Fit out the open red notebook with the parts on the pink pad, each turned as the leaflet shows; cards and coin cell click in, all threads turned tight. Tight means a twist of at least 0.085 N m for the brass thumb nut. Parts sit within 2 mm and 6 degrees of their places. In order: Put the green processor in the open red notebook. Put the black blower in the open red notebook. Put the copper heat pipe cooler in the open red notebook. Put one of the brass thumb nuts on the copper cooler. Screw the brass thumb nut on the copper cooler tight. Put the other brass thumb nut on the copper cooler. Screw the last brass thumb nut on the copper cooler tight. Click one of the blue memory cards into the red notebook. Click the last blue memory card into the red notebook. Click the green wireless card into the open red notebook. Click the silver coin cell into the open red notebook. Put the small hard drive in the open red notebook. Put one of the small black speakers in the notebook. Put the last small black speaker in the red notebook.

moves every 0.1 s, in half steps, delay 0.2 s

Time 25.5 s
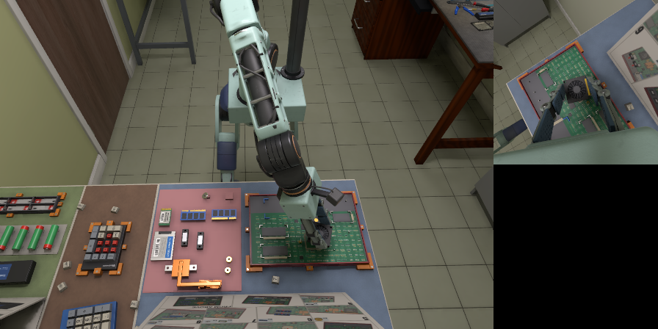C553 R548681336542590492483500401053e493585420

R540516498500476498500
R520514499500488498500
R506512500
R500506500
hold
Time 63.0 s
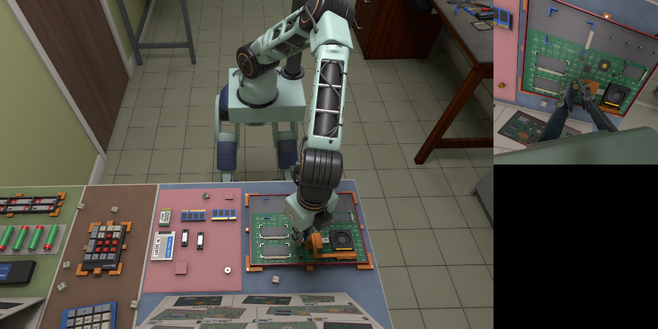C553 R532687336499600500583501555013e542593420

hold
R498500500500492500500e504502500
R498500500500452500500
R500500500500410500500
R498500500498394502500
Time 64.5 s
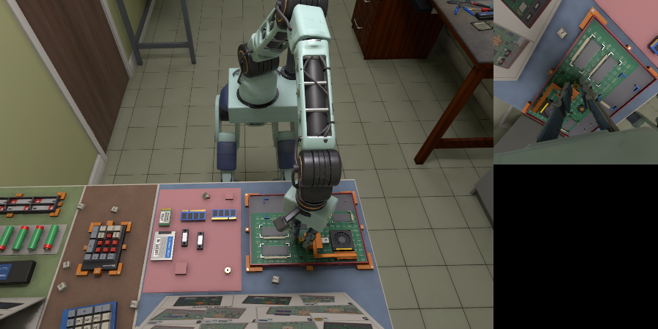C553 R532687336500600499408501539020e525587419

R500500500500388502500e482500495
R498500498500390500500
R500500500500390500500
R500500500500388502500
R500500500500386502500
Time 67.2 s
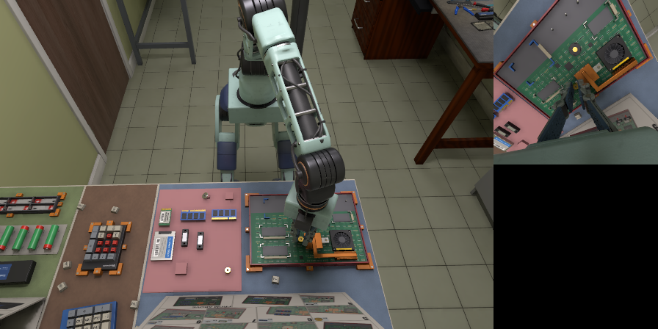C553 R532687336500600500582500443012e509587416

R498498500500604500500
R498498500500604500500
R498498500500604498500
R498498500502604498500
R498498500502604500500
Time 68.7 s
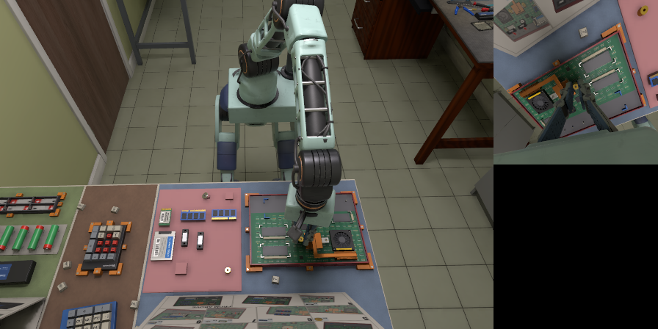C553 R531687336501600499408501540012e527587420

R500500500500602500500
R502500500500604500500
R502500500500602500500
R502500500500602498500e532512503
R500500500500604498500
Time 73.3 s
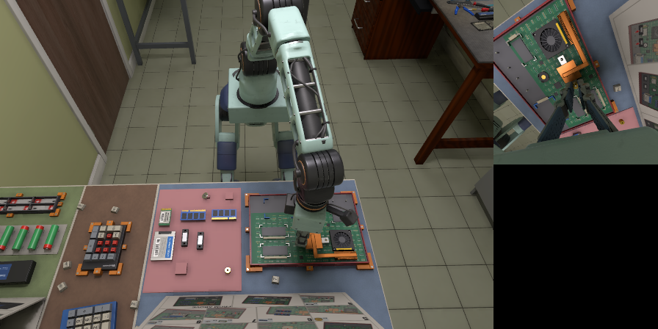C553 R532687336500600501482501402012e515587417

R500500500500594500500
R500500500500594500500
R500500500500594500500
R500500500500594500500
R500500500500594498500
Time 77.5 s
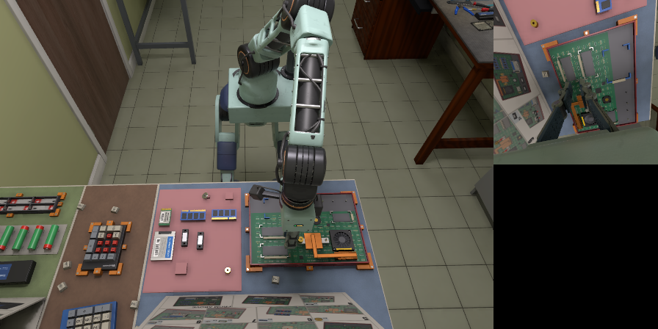C553 R519681331500600499486501599021e528590417

R406500466500424502500
R408504466500426500500
R417506468500432500500
R431512473500444502500
R447516480498456502503
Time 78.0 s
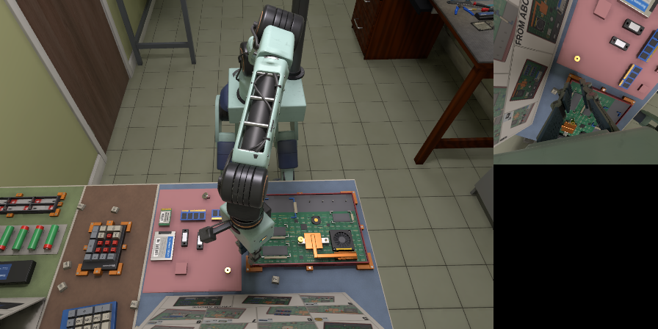C553 R495681322501600500426500568021e512596407

R465520487498472500500
R480520493498484500500
R492518496
R498512498
R500506500
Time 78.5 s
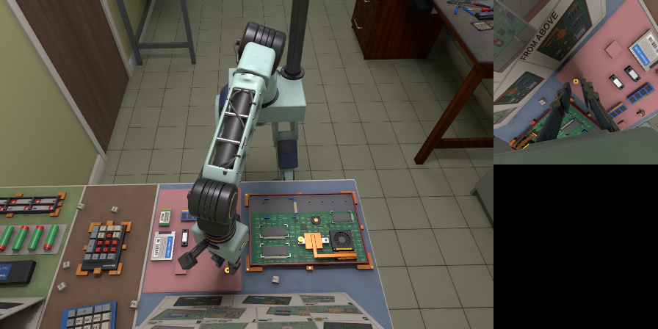C553 R486686318500600500412500548024e506601403

hold
R500500500
hold
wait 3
R500506500
R500510500502500500500
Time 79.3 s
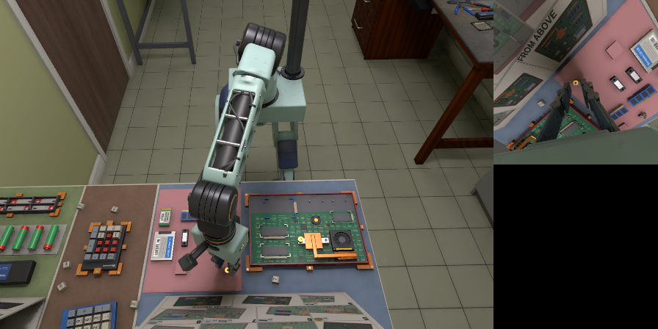C553 R486687318500600500412500548024e506601403

R502516500
R502522500
R500522500
R500516500
R500508500
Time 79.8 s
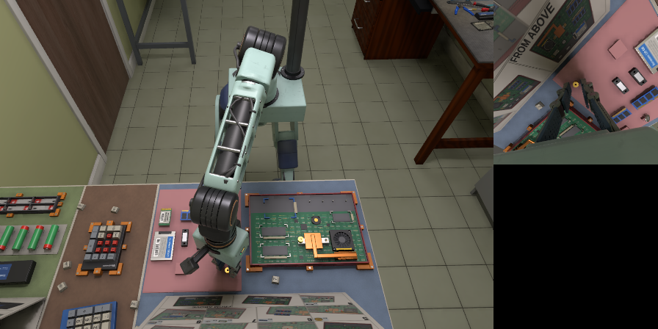C553 R486692318500600501412500548024e506602402

hold
R500502500
hold
hold
R500500500500498500482
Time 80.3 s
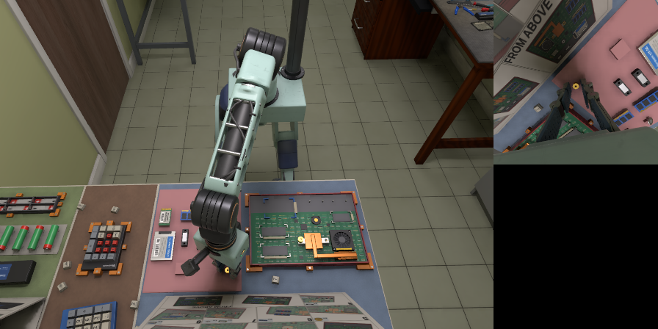C553 R486693318500600500412500548024e506603401

hold
hold
hold
hold
hold
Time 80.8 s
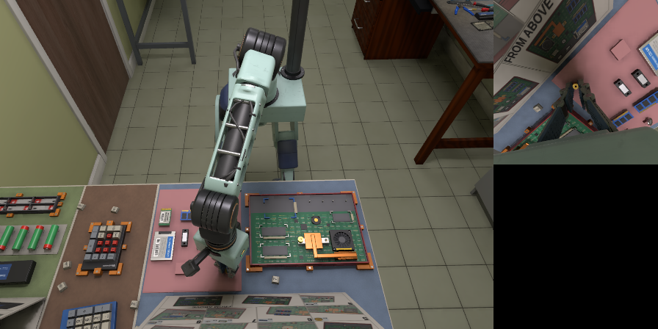C553 R486693318500600500412500547012e506603401

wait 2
R500494500
R500488500
R500480500
R500472500500498500500
R506466502500492500500
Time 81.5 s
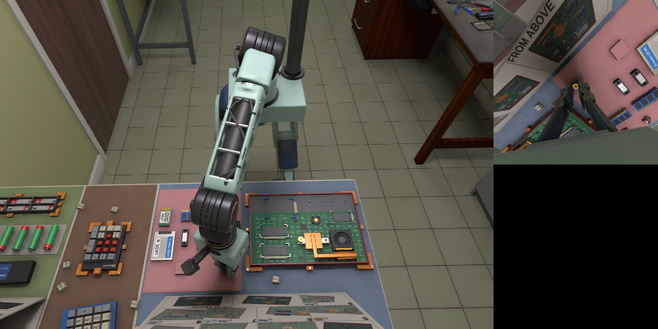C553 R486691318500600500412500547012e506602402

R512464503502482500500
R520470505502470500500
R526476507500458500500
R534484511500444500500
R543494512500434500500
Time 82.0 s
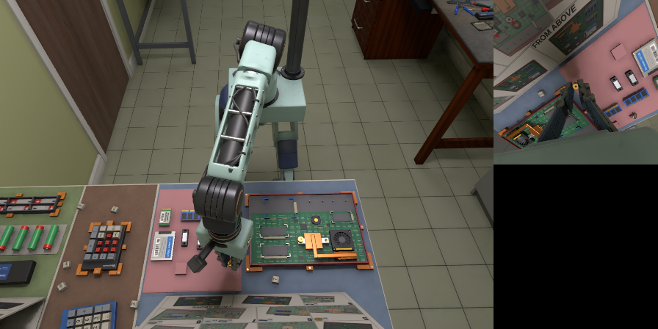C553 R490682319500600501403500526012e507599404

R547498512500428500500
R547500514500426500500
R547498514500426500500
R547500512500424500500
R547500512500426500500e513488513
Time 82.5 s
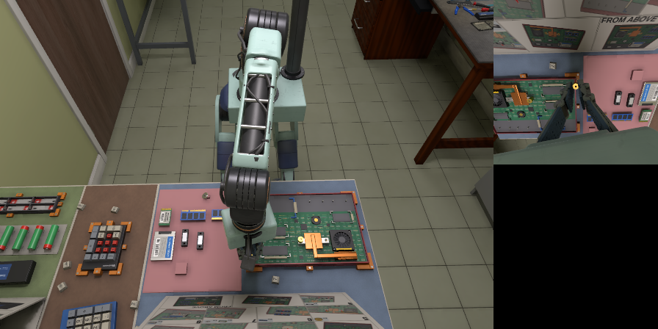C553 R502681323500600501408500460012e509594409

R547500514500426500500
R549498514500424500500
R547498514500424500500
R547500514500426500500
R547500514500426500500
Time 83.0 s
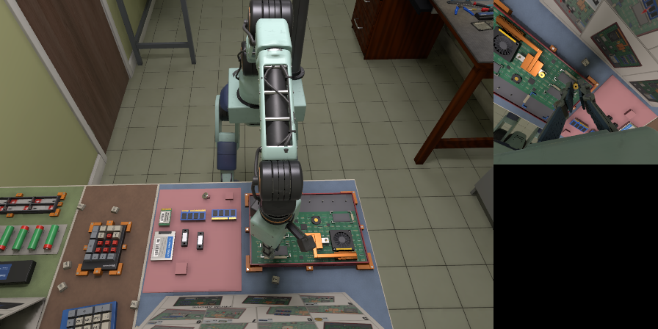C553 R515681327500600501457500410012e511591412

R547500512500424500500
R547500512500424500500
R547500514500426498500
R547498514500426498500
R545498512500426500500
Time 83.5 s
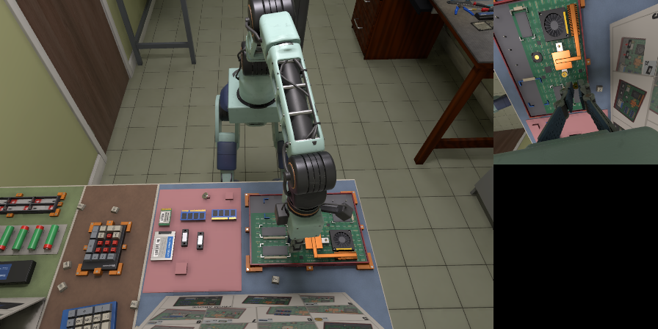C553 R528681330500600500527500404012e511589414

R547500514500426500500
R547500514500426500500
R547500514500426500500
R543504512500434500500
R536506510500444498500
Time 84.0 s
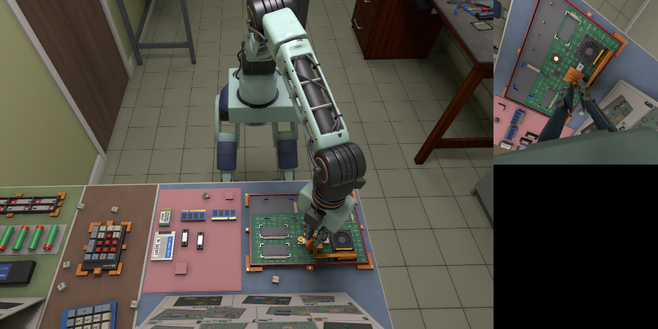C553 R541681334500600500583500444012e512589415

R526508507500456498500
R518508505500468500500
R510508504500482500500
R504508502500494500500
R502506500500498500500
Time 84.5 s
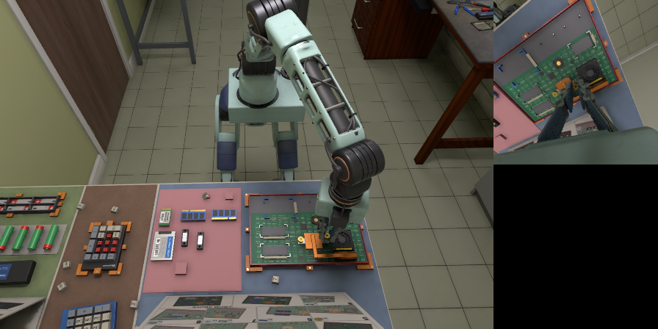C553 R548683336500600500598500479012e512589414

hold
R500500500
hold
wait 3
R500502500
R500504500
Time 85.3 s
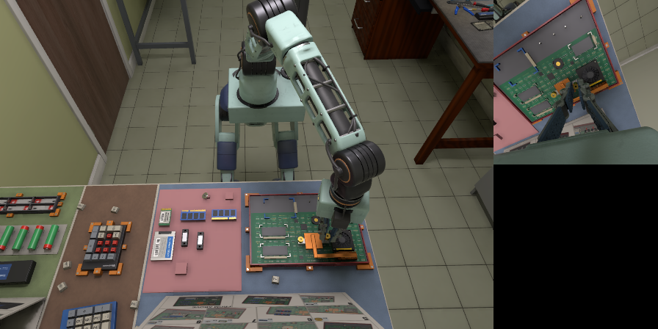C553 R548683336500600500598500479012e512590413

R500506500
R500508500
R498508500
R498506500
R500506500
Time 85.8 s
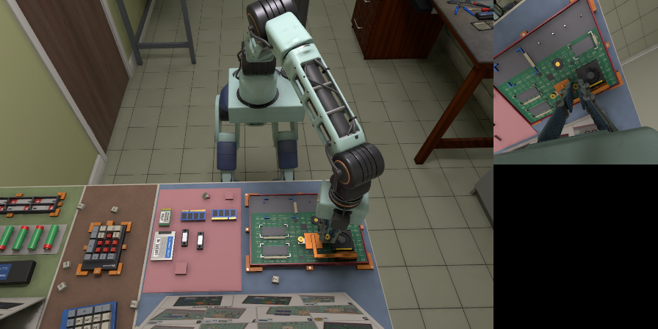C553 R548685336500600500598500479012e512590413

R500506500
R500506500
R500506500
R500506500
R500508500
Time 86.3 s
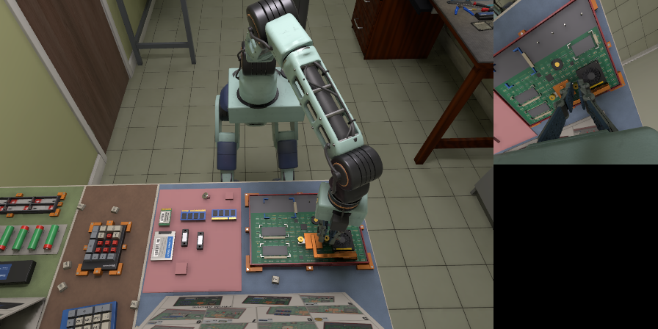C553 R548686336500600500598500479012e512590413

R500500500
hold
hold
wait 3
R500502500500546500500
R500502500500592500500
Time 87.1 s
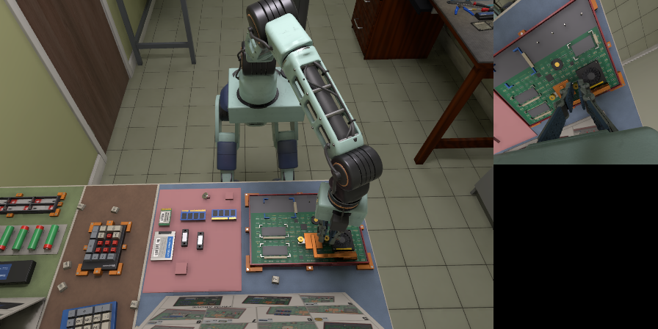C553 R548686336500600500598500479012e512590413

R500502500500608500500
R500502500500608500500
R500502500500608500500
R500502500502608498500
R500502500502608498500
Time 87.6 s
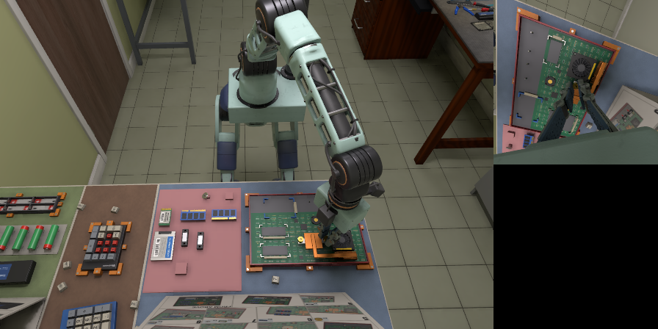C553 R548687336500600500540500408012e518589415

R500502500502610500500
R500502500500608500500
R500502500500610500500
R500502500502610500500
R500502500502610500500
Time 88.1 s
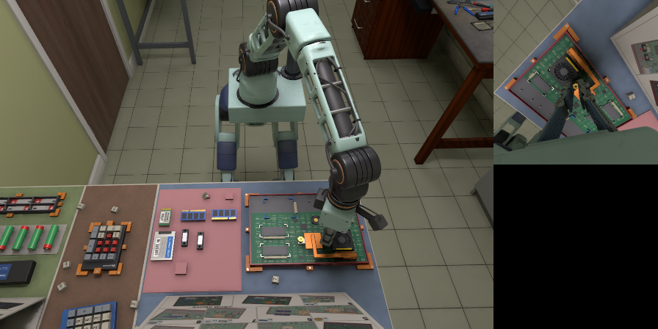C553 R548687336500600499442500419012e524588417

R500502500502610500500
R500502500500608500500
R500502500500608498500e528502509
R500502500500608498500
R500502500502608500500
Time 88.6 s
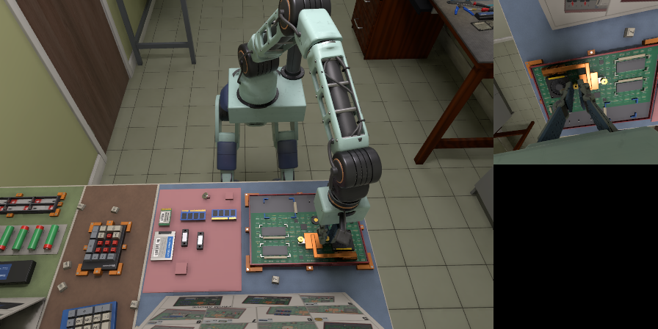C553 R547687336500600500400500509012e531589419

R500502500502608500500
R500502500500608500500
R500502500500610500500
R500502500500608500500
R500502500500610500500
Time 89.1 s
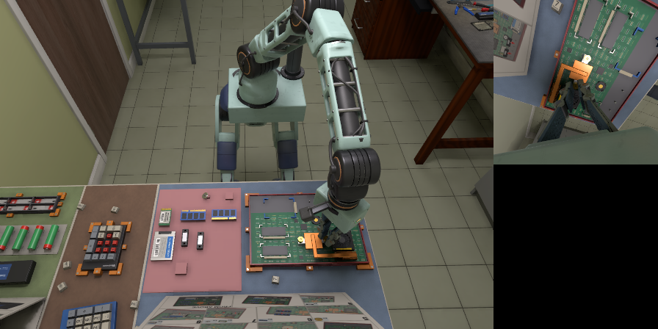C553 R547687336500600500456500590012e537591420

R500502498502608500500
R500502498502608498500
R500502498500608500500e530512505
R500502498500602500500
R500502498500562500500
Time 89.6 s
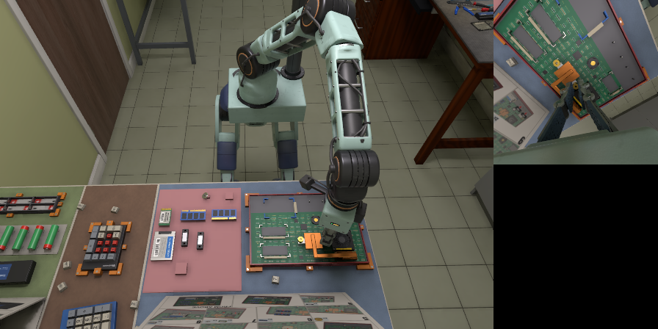C553 R547687336500600500554500584012e544593421

R500502498500522500500
hold
hold
R500502498498498500510
R500502498498498500508
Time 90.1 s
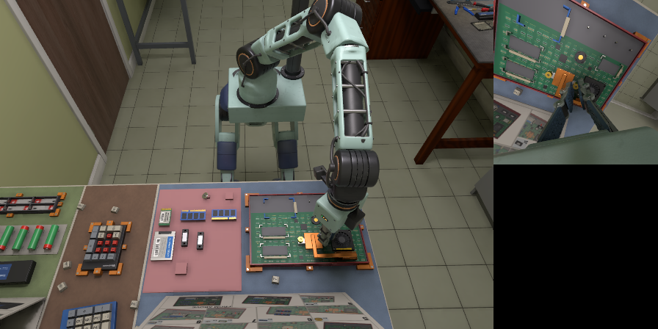C553 R547687336500600501576499565012e546594421

hold
hold
hold
R500500500500470500500
R500500500500426502500
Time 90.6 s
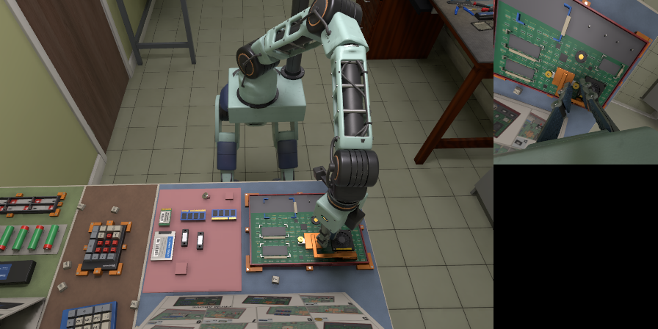C553 R547687336500600500575500566020e546594421

R500500500500398502500
R500500500500388500500
R500500500498386500500
R500498500498388500500
R502500502500388500500
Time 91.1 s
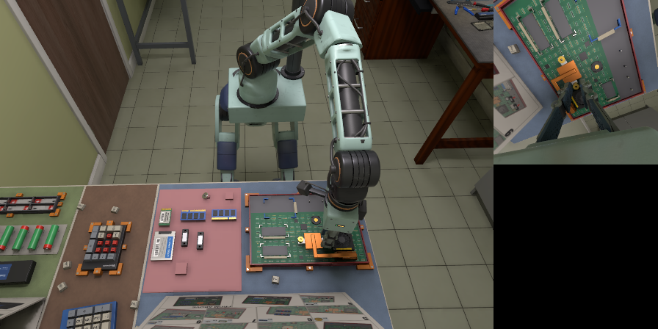C553 R547687336500600500496500600020e540591420

R500500500500388500500
R500500500498388502500e482496497
R500500500498390502500
R500500500500388500500
R498500500500388500500
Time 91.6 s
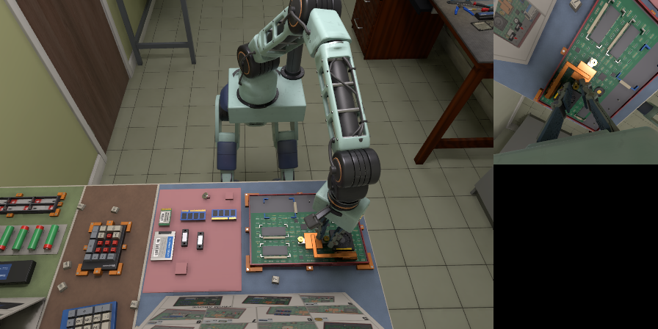C553 R548687336500600499411500545020e533590419

R500500500500390500500
R500500500500390502500
R498500500498388502500
R500500500498388500500
R500500500500388500500
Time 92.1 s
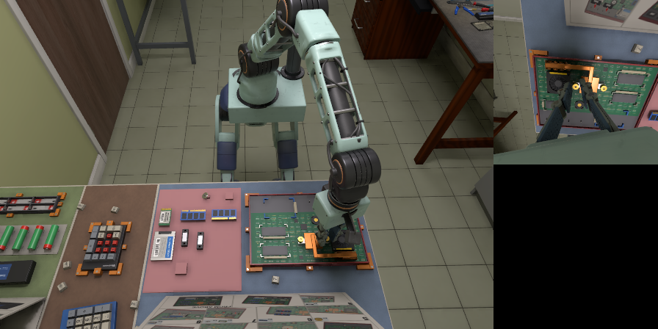C553 R547687336500600500417500445020e526589417

R500500500500388502500
R500500500500390502500
R500500500500390500500
R500500500500388500500
R500500500498388500500
